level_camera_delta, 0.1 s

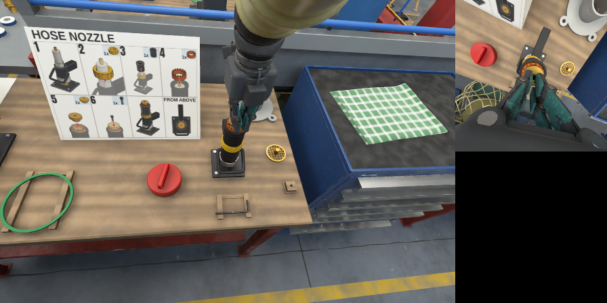R 70 370 327, 1 100 1, 98 -1 22, 8. Camera 599, 10 84 54, 99 -11 0

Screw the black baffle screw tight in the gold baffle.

R500500498499505499492
